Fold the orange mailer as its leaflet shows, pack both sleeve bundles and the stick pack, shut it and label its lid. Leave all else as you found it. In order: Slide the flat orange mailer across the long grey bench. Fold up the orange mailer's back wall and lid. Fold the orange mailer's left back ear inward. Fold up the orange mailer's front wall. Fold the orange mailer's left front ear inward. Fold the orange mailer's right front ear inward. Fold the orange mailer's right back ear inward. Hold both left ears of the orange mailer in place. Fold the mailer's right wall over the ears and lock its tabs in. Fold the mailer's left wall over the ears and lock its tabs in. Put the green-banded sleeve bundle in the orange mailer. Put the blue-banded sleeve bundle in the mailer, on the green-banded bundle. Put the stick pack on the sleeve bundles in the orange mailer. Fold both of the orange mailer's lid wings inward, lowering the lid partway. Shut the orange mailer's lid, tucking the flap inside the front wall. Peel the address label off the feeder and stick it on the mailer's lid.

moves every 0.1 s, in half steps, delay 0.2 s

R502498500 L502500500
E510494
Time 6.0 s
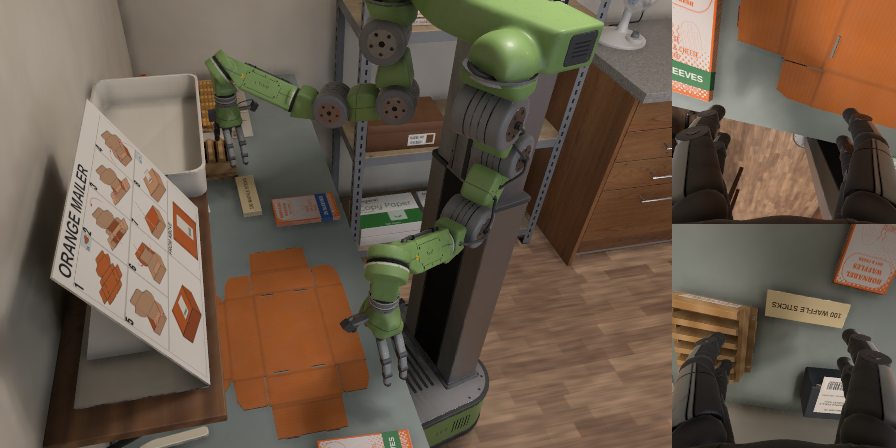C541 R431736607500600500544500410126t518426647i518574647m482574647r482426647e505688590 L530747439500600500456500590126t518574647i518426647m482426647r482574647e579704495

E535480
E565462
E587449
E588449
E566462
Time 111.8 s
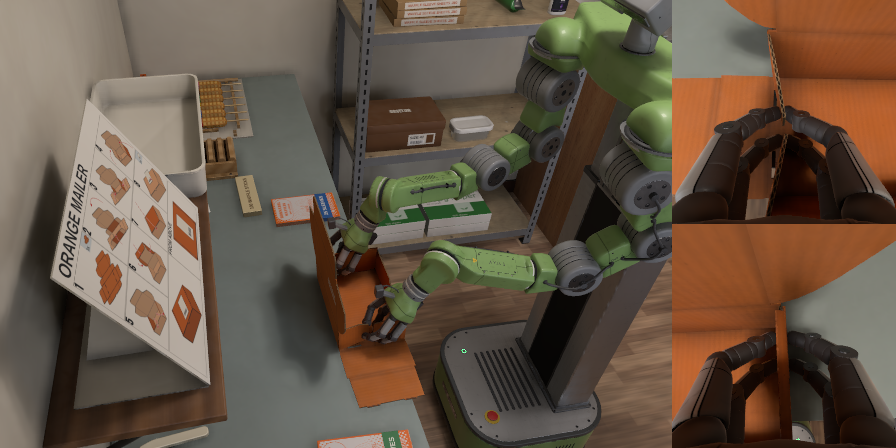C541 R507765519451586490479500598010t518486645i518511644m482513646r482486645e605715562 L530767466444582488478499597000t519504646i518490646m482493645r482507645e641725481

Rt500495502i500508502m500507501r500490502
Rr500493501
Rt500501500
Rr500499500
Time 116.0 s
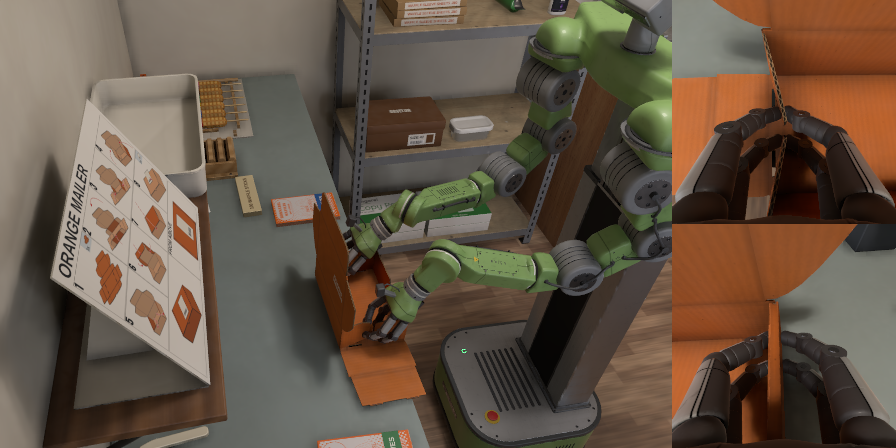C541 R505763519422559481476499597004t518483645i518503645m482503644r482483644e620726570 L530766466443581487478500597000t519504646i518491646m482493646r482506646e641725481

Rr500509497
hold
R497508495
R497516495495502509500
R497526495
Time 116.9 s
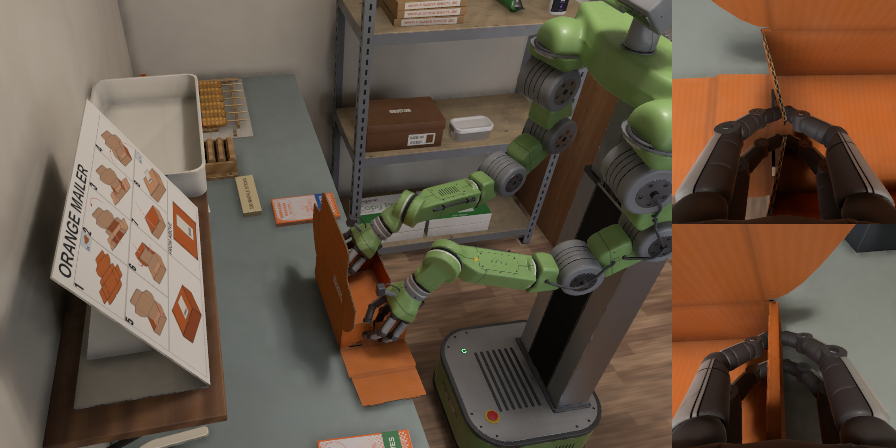C541 R505764519423561480475501597004t518483645i518503645m482504644r482484643e619726569 L530767466443581487478500597000t519504646i518490646m482493646r482506646e641725481

hold
hold
R501538496
R501522496
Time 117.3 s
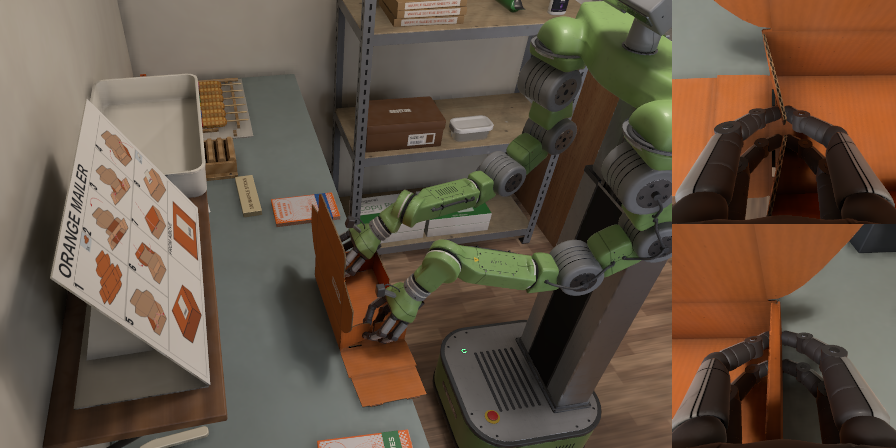C541 R504765519423561481474498596004t518483645i518503645m482502644r482483643e618725569 L530767466443581487478500597000t519504646i518490646m482493646r482506646e641725481

R499508496
R501496496t500508497i500487493m500487494r500510497
R499494496t500503499i500495498m500495498r500503499
Rt500499500i500501500m500499500r500499500
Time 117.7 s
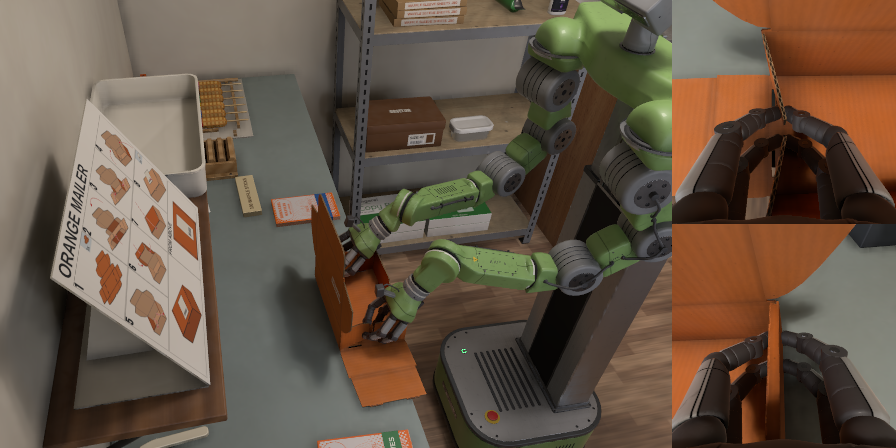C541 R505764519424561480475501597005t518483645i518503645m482503644r482483644e619726570 L530767466444582487477500597000t519504646i518490646m482493646r482506645e641725481

Rt500499500i500501500m500501500r500498500
Rt500498500i500502500m500501499r500498500
Rt500498500i500502499m500501499r500498500
Rt500495500i500506499m500505499r500495500
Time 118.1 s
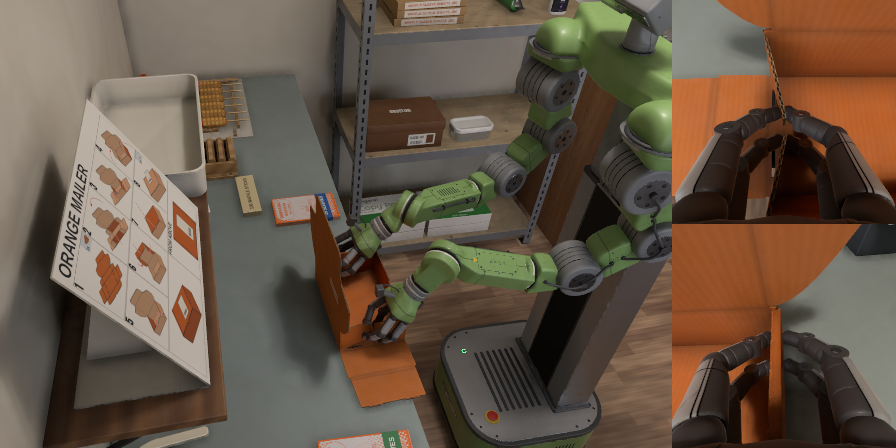C541 R504763519421558479475501597010t518481646i518506646m482507645r482480644e620726570 L530767466444582487478500597000t519504646i518490646m482493645r482506645e641725481

Ri500514500m500514500r500492501
R502506499t500497501i500516501m500517501r500491502
Rt500500501i500512501m500512502r500492502
Ri500506501r500495502
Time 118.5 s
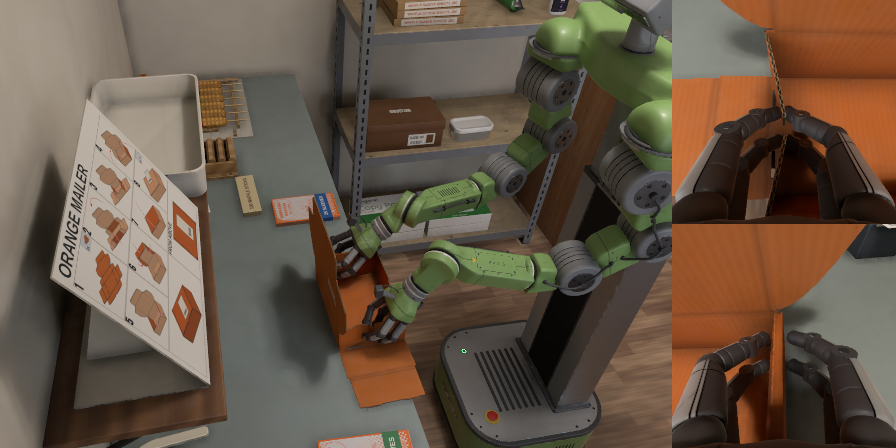C541 R504763519420557479475501597025t518476646i518517646m482517645r482472645e621727570 L529767466444582488478499597000t519504646i518490646m482493645r482506645e640725481

hold
Rt500502499i500498500m500498500r500501500
Rt500508498i500489497m500489497r500513498 Li500520490m500519491r500481491
Rt500514495i500481493m500481493r500522494
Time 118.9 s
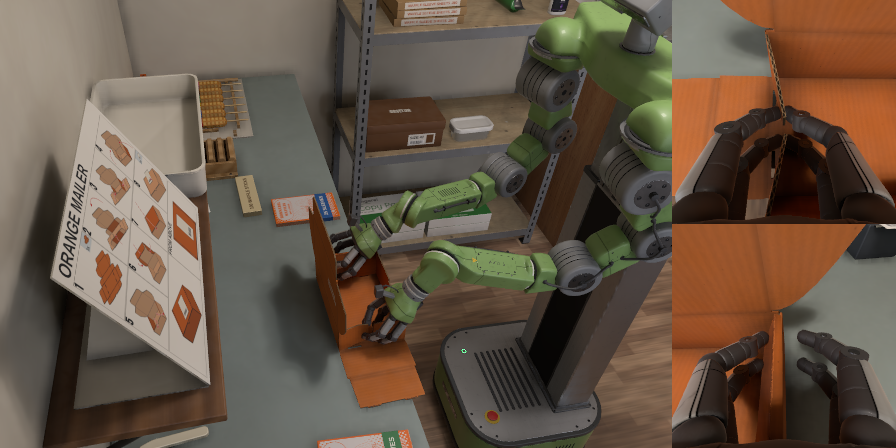C541 R504763519420557479475501597030t518477647i518523646m482523646r482467647e621727570 L529767466444582488478499597000t519504646i518490646m482493645r482506645e640725481

Rt500515494i500480492m500480492r500523493
Rt500511496i500488496m500488496r500513496
Rt500507499i500497500m500497501r500500501
R501506496t500502501i500503503m500503503r500492504
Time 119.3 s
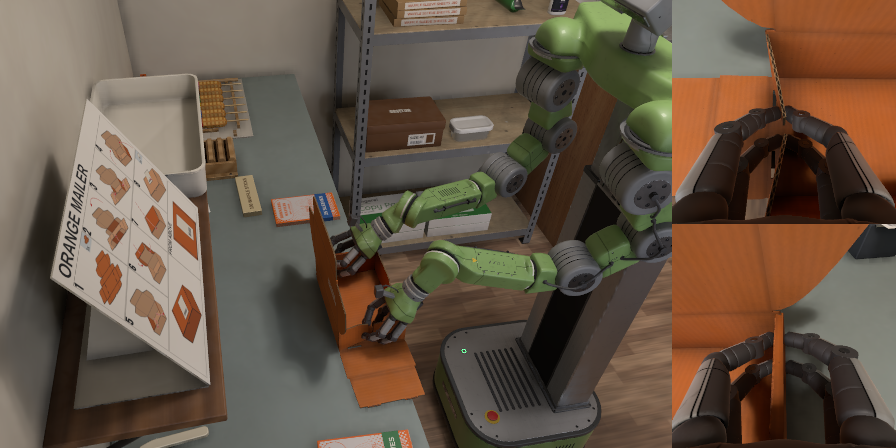C541 R504763519420557479475501597005t518485644i518507641m482507641r482485642e621727570 L529767466444582488478499597000t519504646i518490646m482493645r482506645e640725481

R498510493501500502500t501501501i500505503m500505503r500490504
R494512490t501502500i500503502m500503502r500498501
Rt500510496i500489495m500489495r500515495
Rt500520490i500475486m500475486r500530486
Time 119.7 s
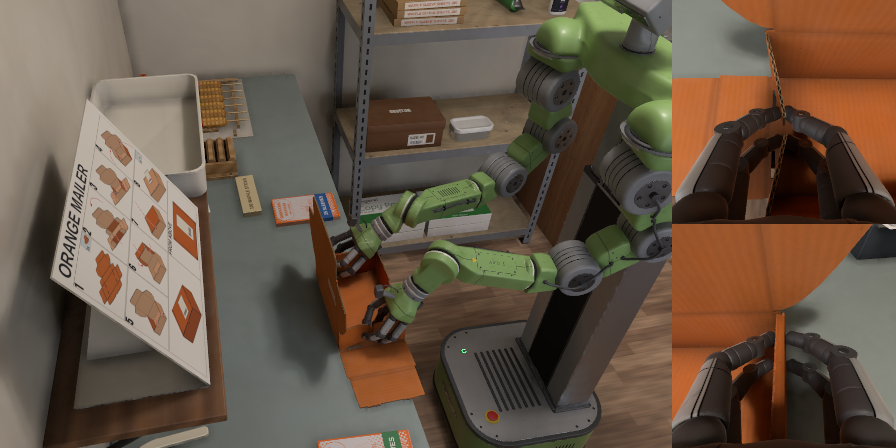C541 R504763518421557478473501596010t519485646i518511644m482511644r482477646e620726570 L529767466444582488478499597000t519504646i518490646m482493645r482506645e640725481

Rt500525486i500469479m500469479r500533481
R497510495501504504500r500524486
Ri500471481m500471481
R499510496r500523488
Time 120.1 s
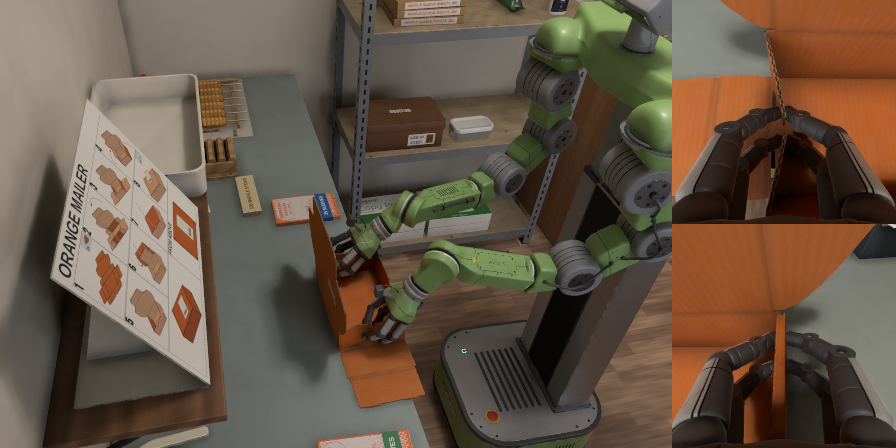C541 R504763518421557477473501596003t519489644i518508643m482507643r482488642e620726570 L529767466444582487478500597000t519504646i518490646m482493645r482506645e640725481

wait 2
R501518496
R503528497
R505538497m500472481r500526485
R505546497
R507554498
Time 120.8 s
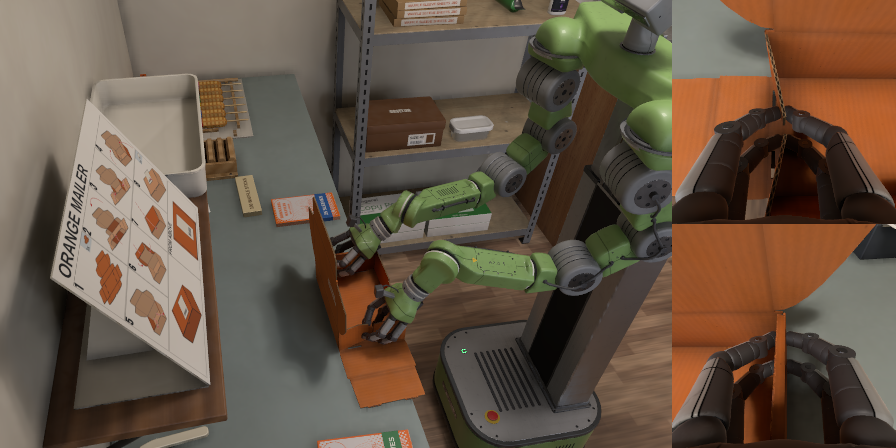C541 R504763518421557477473501596003t519489644i518508643m482508643r482488642e620726570 L530767466444582487478500597000t520504646i518490646m482493645r482506645e640725481

R509562498
Lt499488493i500521489r500482491
R508562500
hold
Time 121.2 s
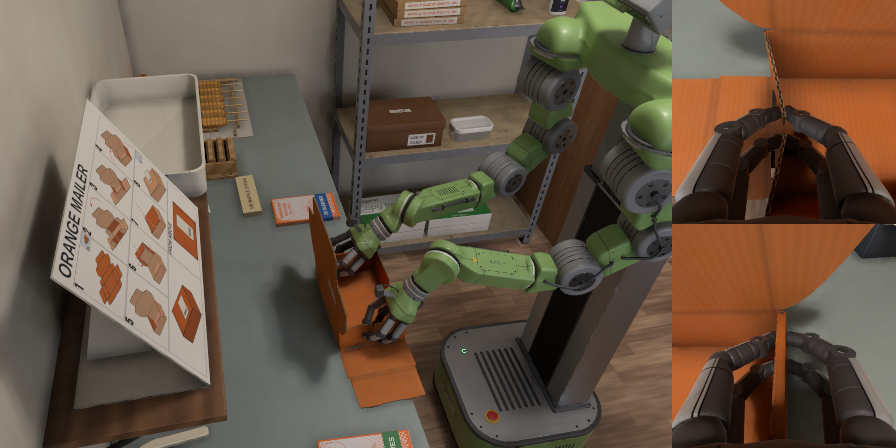C541 R504763518422557476472502596003t519489644i518508643m482508643r482489642e619726570 L530767466444582487478500597000t520504646i518490646m482493645r482506645e640725481

hold
R508562500502508509500t499516492i500477487m500478487r500518491
R510562501501508511500t499512494i500482491m500483491r500512494
R511562499499506512500t500509496i500486494m500487494r500509496
R511564497492508512500t500507496i500489495m500490495r500507497
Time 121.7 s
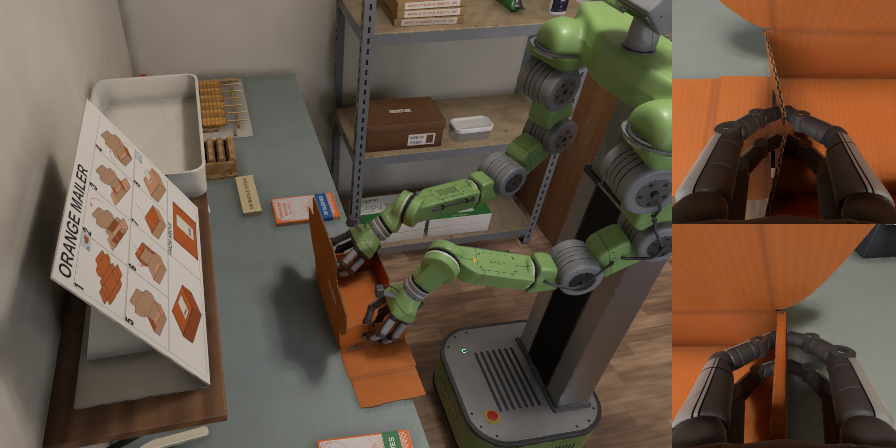C541 R504763518421557477472500596003t519489644i518508643m482508643r482488643e620726570 L530767466444582487477500597000t519504646i518490646m482493645r482506645e640725481

R511564497490508512500t500506498i500491496m500493497r500505498
Rt500505498i500493497m500495498r500505499
Ri500494497m500497498r500504499 Lm500518492
Rt500505498i500495498r500504499
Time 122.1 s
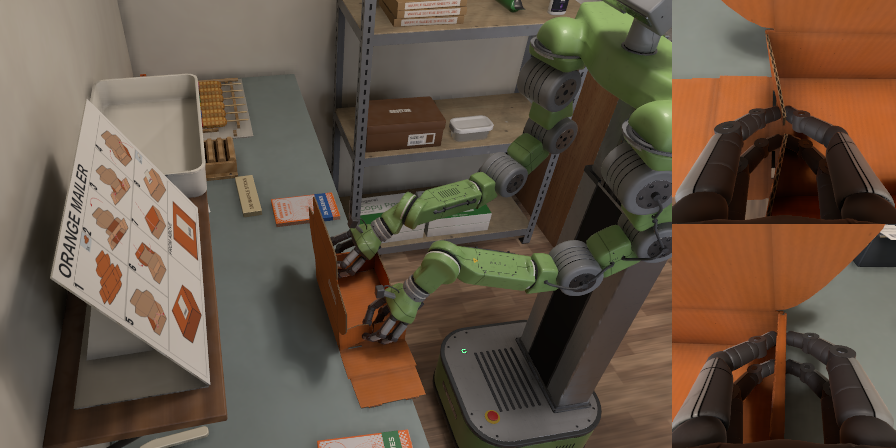C541 R504763518420556479471494595005t519488644i518508643m482506643r482485643e620726570 L530767466444582488477499597000t519504646i518490646m482493645r482506645e640725481

Rt500507497i500491496m500494497r500507497
Rt500516492i500479488m500482490r500520491
Rt500523487i500471480m500473482r500529484
Ri500471480
Ri500471481
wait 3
R513570497482508512500
R515574498482508514500
R516582496482508514500
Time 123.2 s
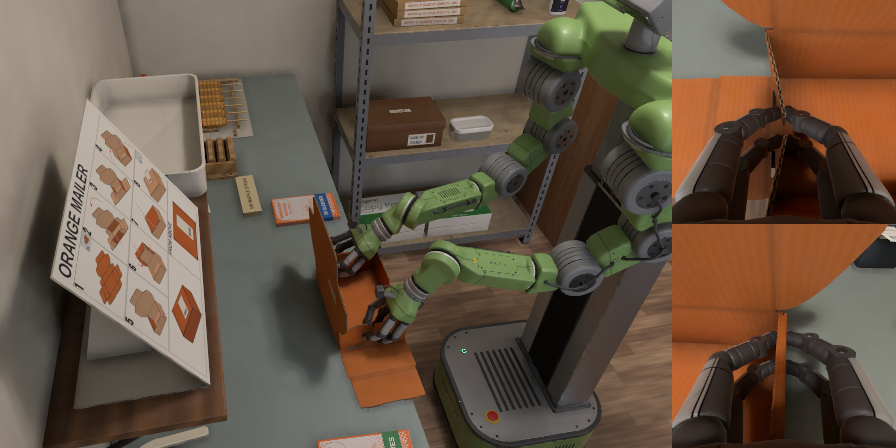C541 R504763518420556479471494595003t519489644i518508643m482505642r482486643e620726570 L530767466444582488478499597000t519504646i518490646m482493645r482506645e640725481

R516588496482508512500
R516592496
hold
R494504498497500503500 L492506500501500498500
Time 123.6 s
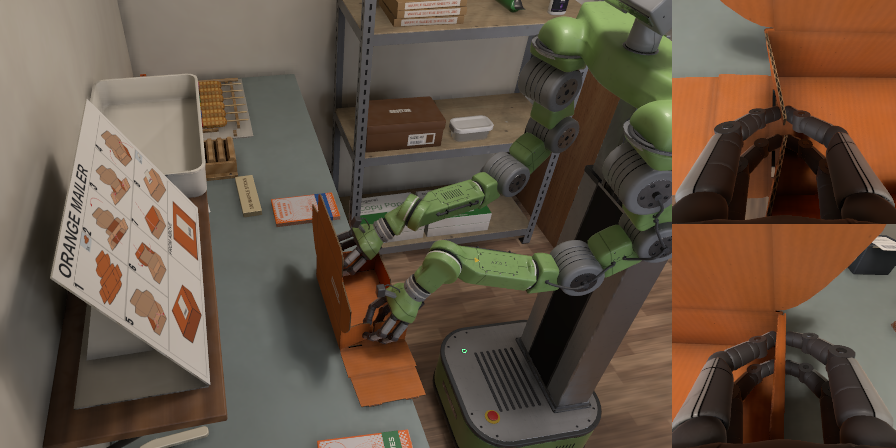C541 R505762519417552479472493596003t519488644i518507643m482504642r482485643e621726570 L530767466443581488477499597000t519504646i518491646m482493645r482507645e640725481

Re504506501
hold
Rm500473481
R504500501499504512500 L506504502
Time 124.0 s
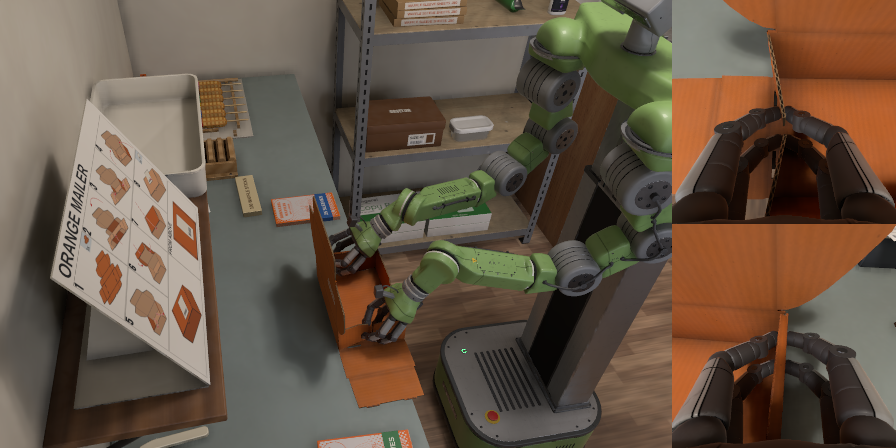C541 R503763518421557478470495595003t519489644i518508643m482505642r482486643e620726570 L529767466444582488477499597000t519504646i518491646m482493645r482506645e640724481

R504504501502508509500t500517490i500475485m500478486r500523488 L504508501499500502500t499486492i500525486m500522489r500479489
R502506499508514508500t500515492i500478488m500481489r500519491 L502512501t499485492m500523489r500478489
R503508497514516508500t500514493i500480489m500484490r500517492 L502516501
R503510497516514511500t500513494i500482490m500485491r500516493 L504520501
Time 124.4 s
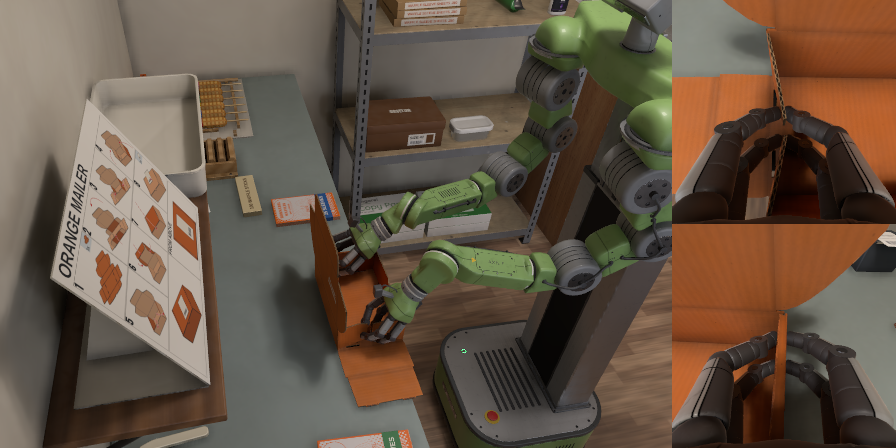C541 R504762519418554480472493596003t519489644i518508643m482505642r482486643e621726570 L529767466443582487477499597000t519504646i518491646m482493646r482506645e640724481

R505518497513510512500t500512494i500483491m500487492r500516493 L504522501
R507532498509510513500t500511495i500484492m500488493r500516494
R509544498505510514500i500484492m500489494r500515494
R511554499503510513500i500485492m500490494
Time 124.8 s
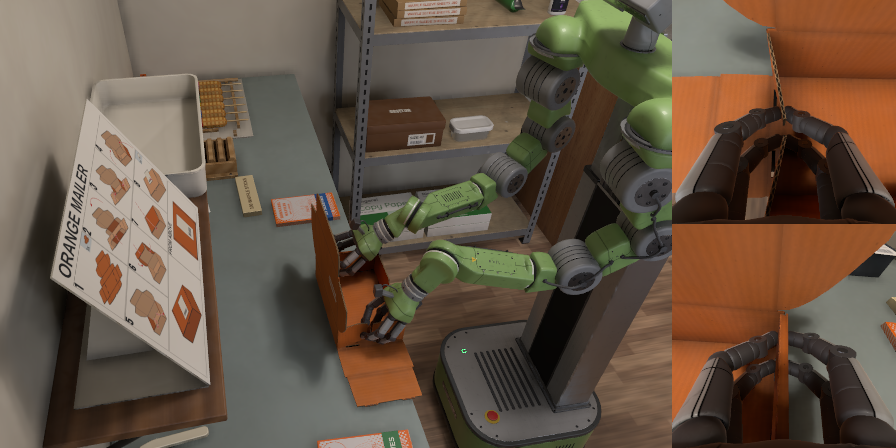C541 R504762519417553486474486596004t519489644i518509643m482504642r482484643e621726569 L529767466443581487477500597000t519504646i518491646m482493646r482506645e640724481

R511564497501508513500 L504524501
R512574495499506512500i500486493m500492496r500516494
R514578494i500487493m500493496
R515582492497504510500m500494497
